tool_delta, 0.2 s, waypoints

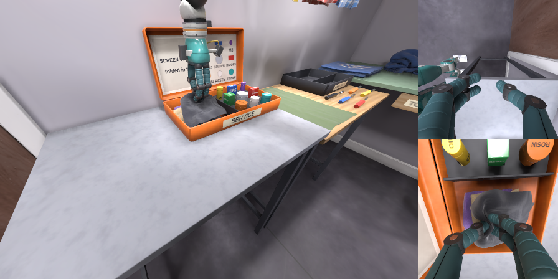R -36 161 434, -1 100 1, 55 1 -84, 0, tips 0 -6 146, 12 7 147, -12 7 146. L -346 107 58, 1 100 0, -52 0 85, 26, tips 0 22 146, 12 -21 147, -12 -21 147. Base. Head -32 38. Camera 234, 0 62 79, 100 0 0

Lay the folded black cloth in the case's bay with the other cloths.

R498489510500501500500t500522487i500482492m500484492 L500499500500500500501t500500500i500500500m500500500 B500500500
